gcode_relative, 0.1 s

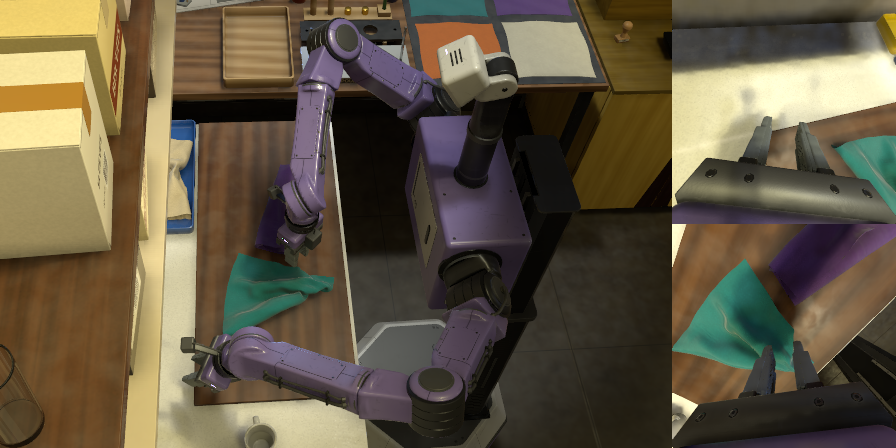R 394 15 86, 5 -2 -100, -70 -72 -2, 27. L 611 275 89, 53 -27 -80, -40 -92 5, 35. Base. Camera 494 979 1540, -11 -58 -81, -99 10 6

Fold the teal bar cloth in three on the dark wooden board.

T1 G91 G1 X9.6 Y-4.2 Z-0.4 A0.2 B0.1 C-3.9 S26.9
T2 G91 G1 X-3.5 Y-7.5 Z-0.2 A0.3 B1.6 C1.6 S34.6
